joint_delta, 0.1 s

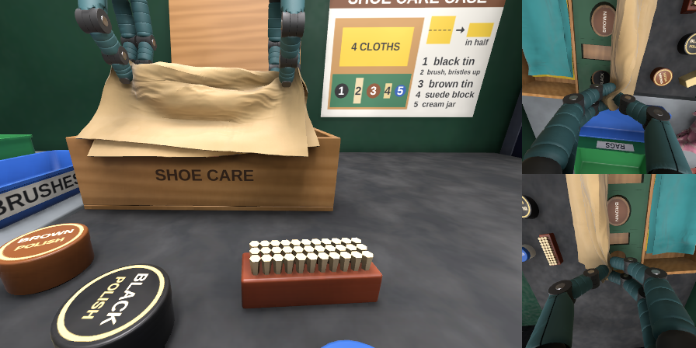R joints 143 52 -86 105 112 -86 82, 460 -30 161, 5 0 -100, 100 0 5, 0, tips 0 -9 142, 12 9 144, -12 5 145. L joints 125 72 -67 114 -74 98 -107, 465 159 166, 5 0 -100, -100 -1 -5, 0, tips 0 10 142, 12 2 145, -12 -1 141. Torso joints 327. Base. Head 0 17. Camera 182 0 123, 96 0 -29, 0 -100 0

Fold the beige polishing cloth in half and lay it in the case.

R493493491474477507479500t500521487i500483491m500478488 L495490490473471490478500t500478487i500522487m500510495 B500500500 E501499
